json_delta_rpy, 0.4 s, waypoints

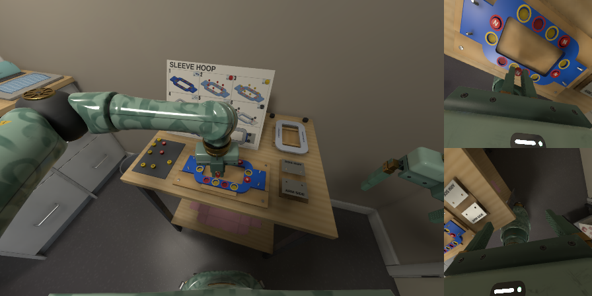R 290 -389 157, 0 0 -100, -59 -81 0, 110. L 416 10 69, 0 1 -100, 0 -100 -1, 14. Base. Head -1 48. Camera 164 -1 473, 66 -1 -75, -1 -100 0

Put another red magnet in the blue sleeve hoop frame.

{"left": {"position": {"x": -16.2, "y": -21.6, "z": -12.1}, "rotation": {"roll": -0.3, "pitch": 0.1, "yaw": -0.1}, "grip": 0.10}}
